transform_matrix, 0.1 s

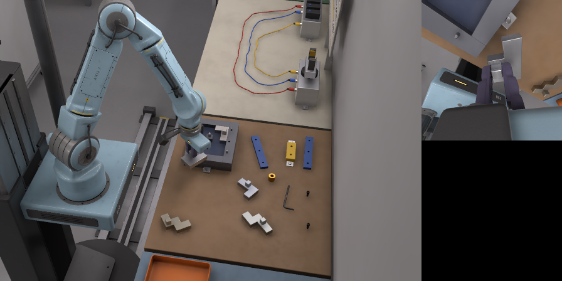R 380 136 946, 0 0 -100, 76 -65 0, 15. Base. Camera 611 -1035 2163, -10 71 -70, 99 16 2
matrix: 0.655 0.756 0.003 0.380 0.756 -0.655 0.003 0.136 0.004 0.000 -1.000 0.946; gripper: 0.015
base: 0.000 0.000 0.000

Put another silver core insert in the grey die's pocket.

matrix: 0.823 0.568 0.003 0.393 0.568 -0.823 0.003 0.188 0.004 0.000 -1.000 0.957; gripper: 0.000
